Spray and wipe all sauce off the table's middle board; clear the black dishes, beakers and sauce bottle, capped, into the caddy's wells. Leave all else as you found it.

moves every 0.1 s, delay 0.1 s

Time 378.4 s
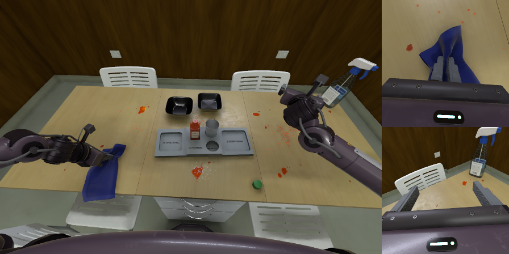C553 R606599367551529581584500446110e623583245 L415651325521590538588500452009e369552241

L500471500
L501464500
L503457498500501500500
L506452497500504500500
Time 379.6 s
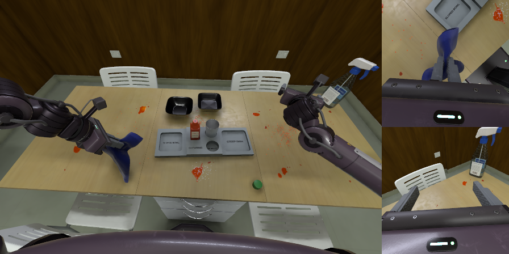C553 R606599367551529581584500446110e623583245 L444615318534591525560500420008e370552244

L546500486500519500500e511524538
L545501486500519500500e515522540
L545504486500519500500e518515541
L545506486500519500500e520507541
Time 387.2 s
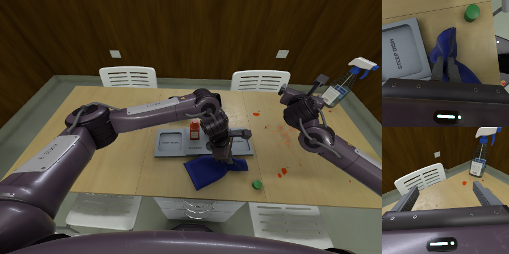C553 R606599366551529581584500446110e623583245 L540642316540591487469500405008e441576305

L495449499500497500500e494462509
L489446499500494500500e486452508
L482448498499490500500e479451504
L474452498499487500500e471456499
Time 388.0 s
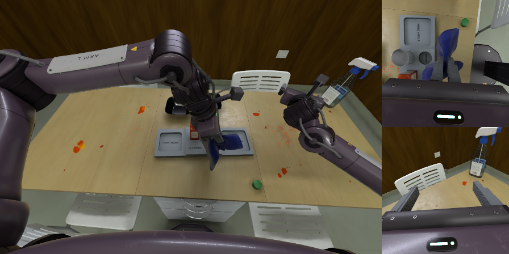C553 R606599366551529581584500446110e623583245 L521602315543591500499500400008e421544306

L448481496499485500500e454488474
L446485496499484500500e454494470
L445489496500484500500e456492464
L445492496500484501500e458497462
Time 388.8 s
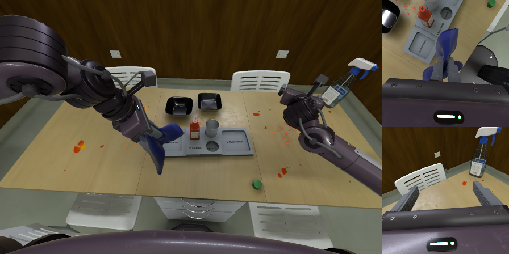C553 R606599366551529581584500446110e623583245 L475593313538590519544500410008e382539275

L444503496500484501500
L445506496500484501500
L445508496500484500500
L445512495500484500500
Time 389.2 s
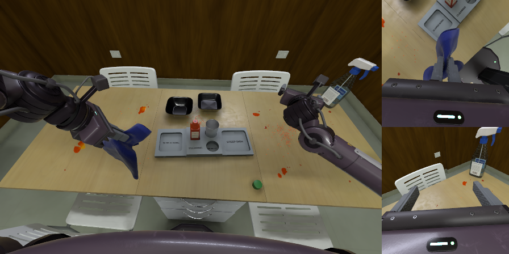C553 R606599367551529581584500446110e623583245 L451595311533590527564500423008e371547252

L446515495500484501500
L449521496500484501500
L453527496500484500500
L460534496500486500500
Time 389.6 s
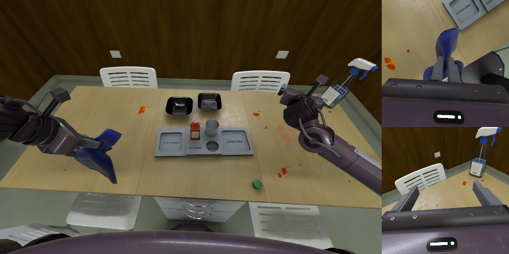C552 R606599367551529581584500446110e623583245 L428603310526590534580500440008e370553229

L469540497500489501500
L481537498500493501500
L492529499
L498516499
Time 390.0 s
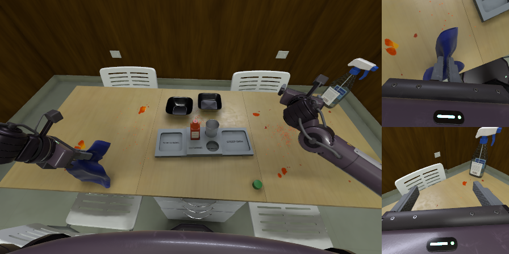C552 R606599367551529581584500446110e623583245 L416619309520591537588500452008e372553217

L500505499
hold
L500499499500499500500
L500499499
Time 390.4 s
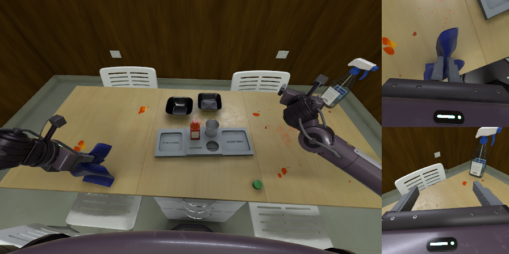C552 R606599367551529581584500446110e623583245 L416622309520591537588500452008e372553216

hold
hold
hold
hold
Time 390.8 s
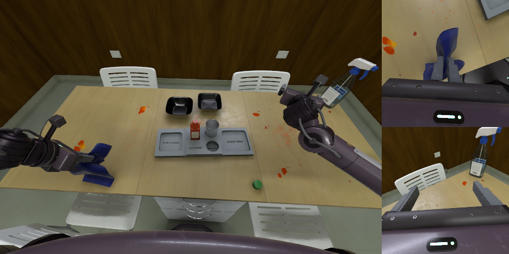C552 R606599367551529581584500446110e623583245 L416622309520591537588500452008e372553216

hold
hold
hold
hold
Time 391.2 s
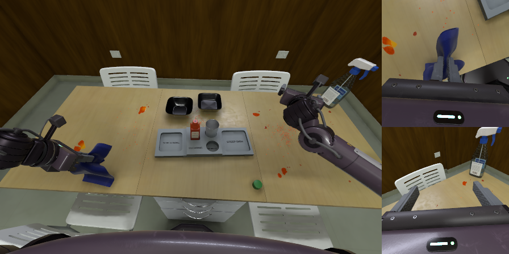C552 R606599367551529581584500446110e623583245 L416622309520591537588500452008e372553216

hold
hold
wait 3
L500509501
L500518504
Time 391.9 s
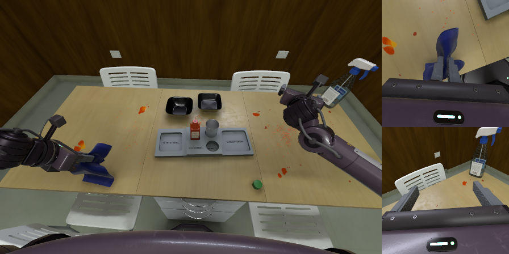C552 R606599367551529581584500446110e623583245 L416622309520591537588500452008e372553216

L500526507
L501530508
L500531508
L500530508
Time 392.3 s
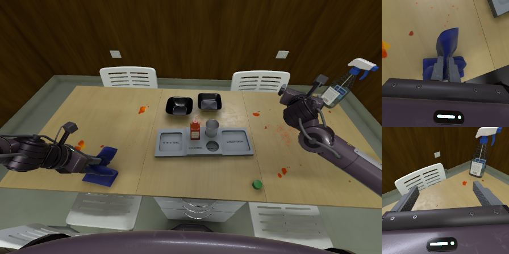C553 R606599367551529581584500446110e623583245 L416634313520591537588500452008e371552221

L500527509
L500524510
L500519510
L500514508
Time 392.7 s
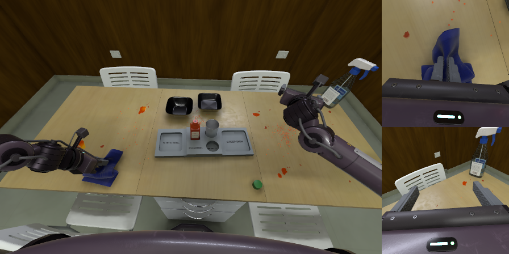C553 R606599367551529581584500446110e623583245 L416646317520591537588500452008e369552230

L500507504
L500502501
hold
hold
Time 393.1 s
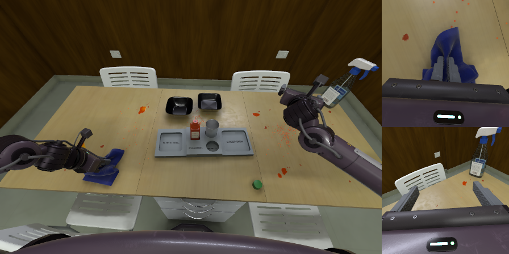C552 R606599367551529581584500446110e623583245 L416649319520591537588500452008e369553234

L500500499500499499540
L500500499500499499540
L500500499500500500540
L500500499500500501540
L500500499500500500540
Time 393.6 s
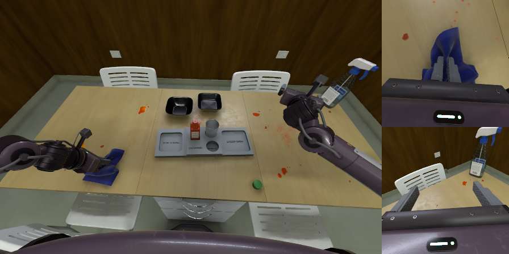C552 R606599367551529581584500446110e623583245 L416649319520591537588499453008e369552234

L500500499500500500527
hold
hold
L501497500
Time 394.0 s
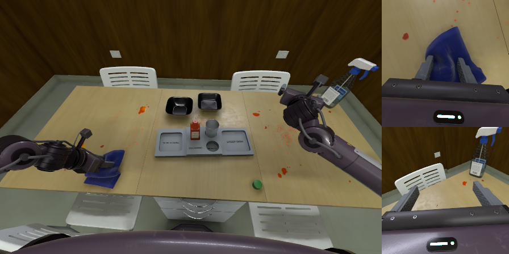C553 R606599367551529581584500446110e623583245 L416649319520591537588500453048e369553234

L501488499
L500478499
L501467501
L504461504500499498500e501502493
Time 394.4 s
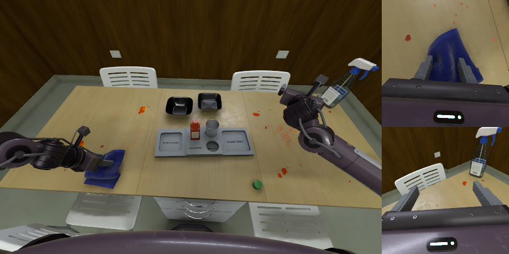C553 R606599367551529581584500446110e623583245 L416645319520591537588500453050e369552232

L511463514500496495500e500504507
L519469526500493493497
L526478536501492491500
L530485541501491489500
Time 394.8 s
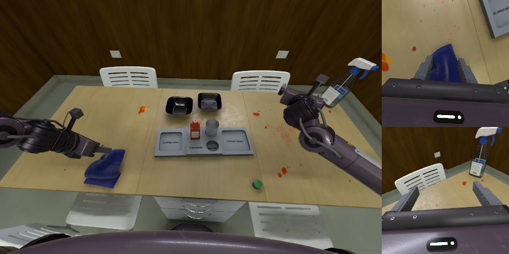C552 R606598367551529581584500446110e623583245 L420629326524589538591494458050e369552235

L532490543502491489500
L532493543503491489495
L532495543503490489500
L532497544503490489500e511500540
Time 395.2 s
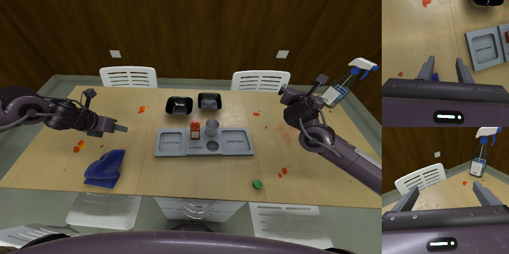C553 R606599367551529581584500446110e623583245 L434624344532584544593480470042e371552252

L531500544504490489500e514499539
L530501544504490490500e516505536
L530504544505491490500e519508537
L530507543505491490497e521510535
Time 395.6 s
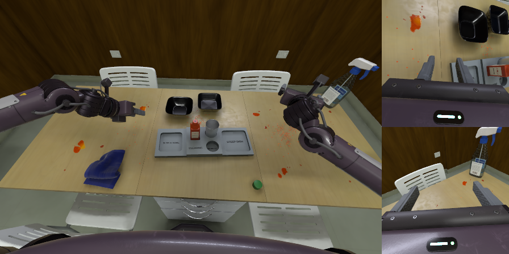C553 R606599366551529581584500446110e623583245 L448624364538576553592466483042e377553268

L527511541505491491500
L524515537505492492500
L517516528503495495500
L511513518502497498500
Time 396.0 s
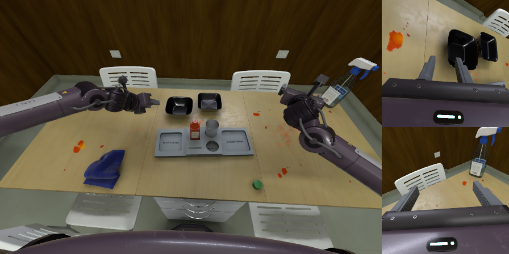C553 R606599366551529581584500446110e623583245 L460629382541567562588454492039e387559282

L504507508
L500502501
L499499499
hold
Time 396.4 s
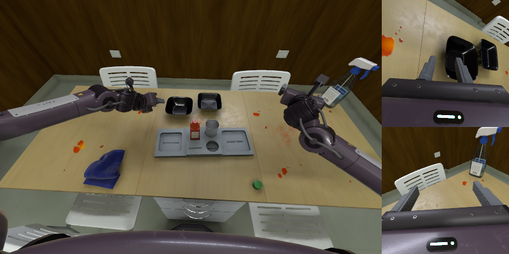C553 R606599366551529581584500446110e623583244 L463633387540565564588452494039e391562286

L500501500
L505506507500501500500
L510512515500502500500
L513517520500502500500
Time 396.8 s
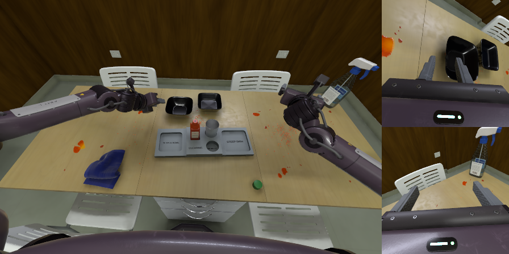C553 R606599366551529581584500446110e623583245 L464634389541565564588452493039e392563288

L514521521500501500481e528511520
L512519518e526510517
L509514514e522509513
L504507507
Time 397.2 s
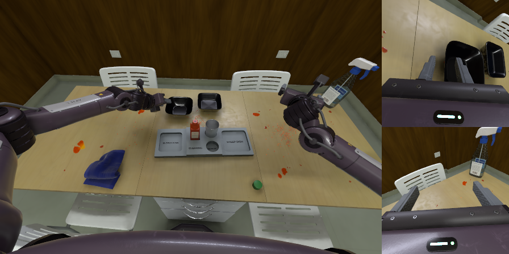C553 R606599366551529581584500446110e623583244 L470642397542566563587452492039e402567295

L501501501
hold
L499499498501500500480
L499499499
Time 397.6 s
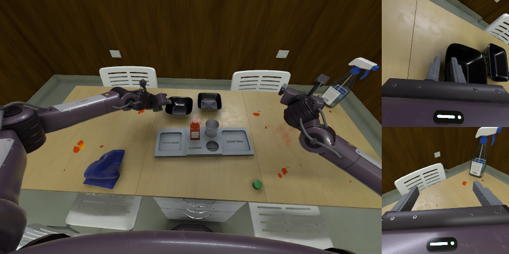C553 R606599366551529581584500446110e623583244 L471644400542565563587452492020e405568296

hold
hold
hold
hold
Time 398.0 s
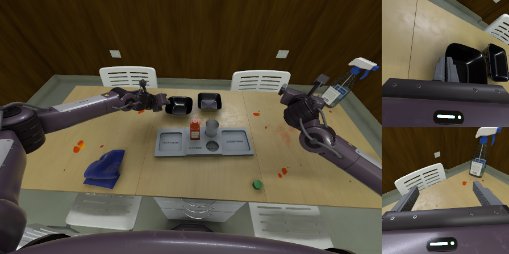C553 R606599366551529581584500446110e623583244 L471644400542565563587452491003e405568296

L500489499
L500476499
L499463497500499499500
L498455493e489479497
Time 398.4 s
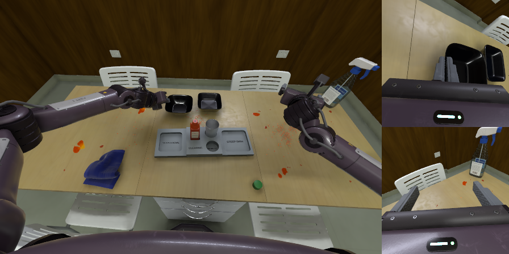C553 R606599366551529581584500446110e623583244 L471640399542565563588453491003e404566296

L497452487500499500500
L497454481500498500500
L496460473499498500500
L495465465499498500500
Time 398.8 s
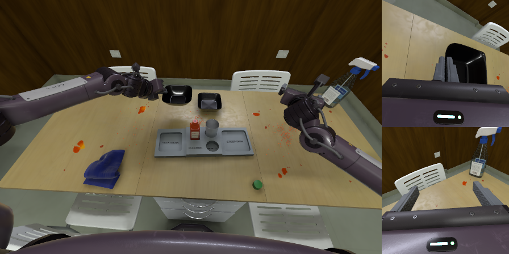C553 R606599366551529581584500446110e623583244 L470620394540565564588452493003e396557292

L493474458500498500500e477489477
L493483454500498499500e477493474
L493492451500498499500e477498472
L493500450500498500500e480499472
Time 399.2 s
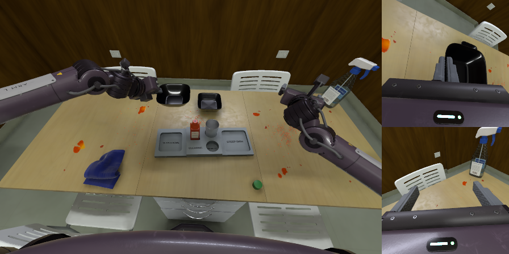C553 R606599366551529581584500446110e623583244 L468609377538565565588452496003e385553281

L493510452500498500500
L493520456
L495530463499498500500
L496538471
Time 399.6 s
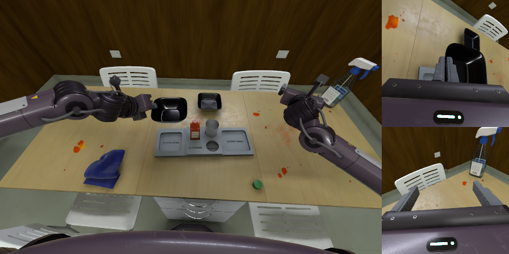C553 R606599366551529581584500446110e623583245 L465613357536565567588452499003e377554269

L497542480500498499500
L498542487
L499534494
L500524497e504506507
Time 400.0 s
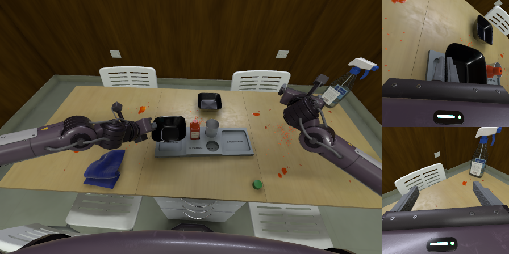C553 R606599367551529581584500446110e623583245 L463630348535565567588452502003e376559265

L500512498
hold
hold
hold
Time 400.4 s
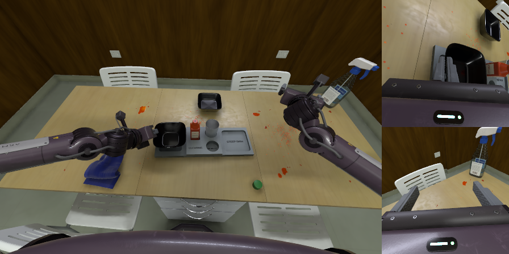C553 R606599366551529581584500446110e623583245 L463637347535565567588452502003e377561266

hold
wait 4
L500499499502499501500
L499499500503497501500
L498500500503497501500
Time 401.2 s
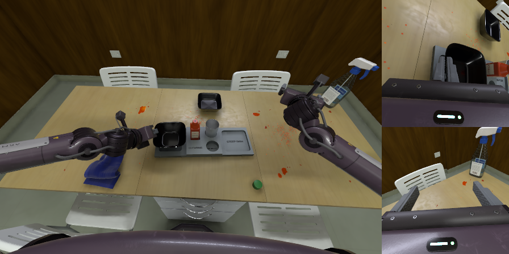C553 R606599366551529581584500446110e623583245 L463637348534565568588452502003e377561266

L498500499503498501500
hold
hold
hold
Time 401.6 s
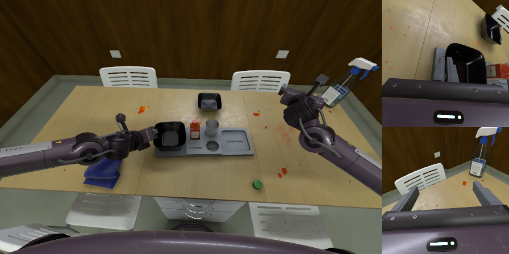C553 R606599366551529581584500446110e623583245 L463637348531563572589454503003e377562266

hold
L499501499501499500500
L499504499
L500505499501498499500
L499505499
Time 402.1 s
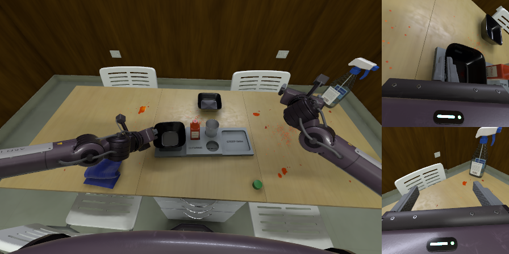C553 R606599366551529581584500446110e623583245 L462638348530562572589454503003e377562266

L499505500500499499500
L499505499
L500505499
L500505499
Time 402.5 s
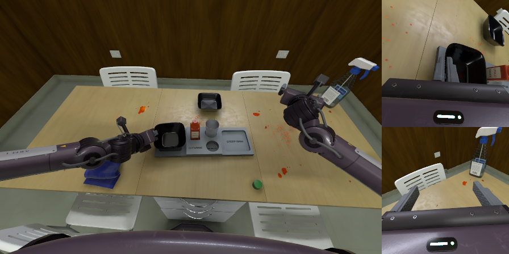C553 R606599366551529581584500446110e623583245 L462641348529562573588453505003e377564267

L500504499
L500503499
hold
hold
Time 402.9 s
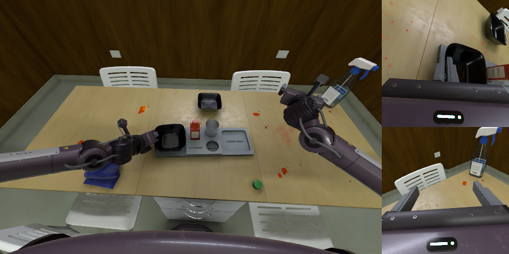C553 R606599366551529581584500446110e623583245 L462643348529562573588452505003e378565268

L500500499500500501514
hold
hold
hold
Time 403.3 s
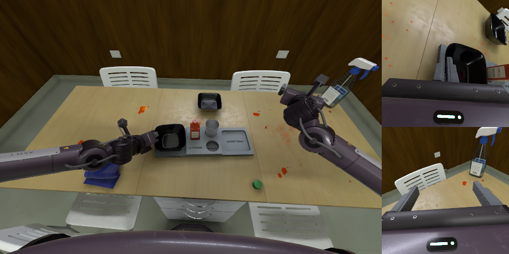C553 R606599367551529581584500446110e623583245 L462643348529562573588453505003e378565268

hold
hold
R498500499 L499499498
R490504503500499501500 L496493493
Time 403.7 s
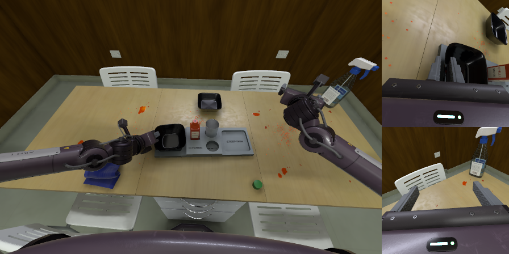C553 R606599367551529581584500446110e623583245 L462643348529562573588453505017e378565268

R479509508499497503496 L493486486
R468512512497493506500 L490480479
R460515513496489510477 L487476475
R457517512495487512500 L482471474499499501500
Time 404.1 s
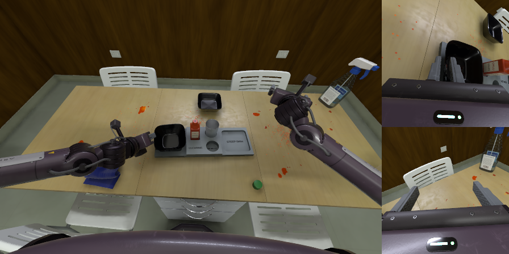C553 R596603371543535583588505453106e619588248 L459637341529562573588453505017e375562261

R456518512493487512468 L476469475498498504500
R456518512493487511500e464533510 L467469484496496507500
R455518513492486511474e463528514 L458472496493494509500
R456518514491486511500 L452475506491493511500
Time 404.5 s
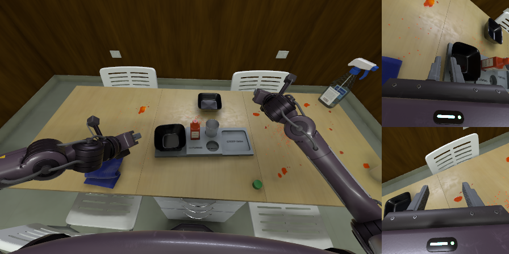C552 R576612377519549585594517469060e606604251 L447624333521567571591460510017e370554244

R457519514491486511487 L449477512491493511500
R458521515491486510500 L448478516491493511500
R461522516491487509500 L449479517491493511500
R466524519490487508500 L450479518490493511500
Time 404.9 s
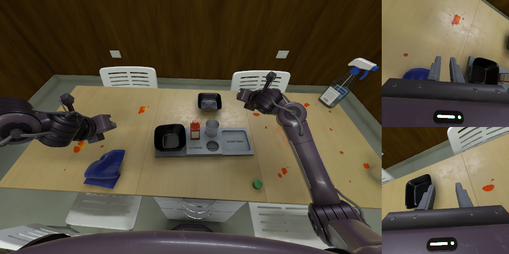C553 R558620384493561579595529486040e589613259 L425614338503578563594477524017e370552241

R471526520490487508500 L451479518490493510500
R480522518493491506500 L453479517491493509500
R488517514497496503500e493493512 L456480515491493509500e506493526
R495509508499498500500e498493510 L465482510494495506500
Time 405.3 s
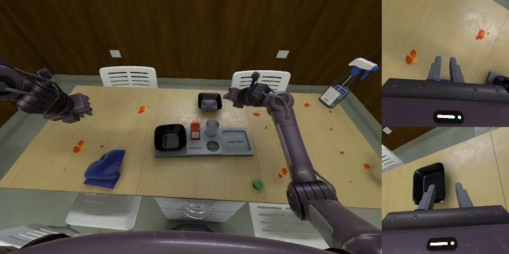C553 R546631393475569568593538496040e578610271 L404606346486585551594495535017e371551249

Re500495506 L475485507497498504500
L487492502
hold
L500499500
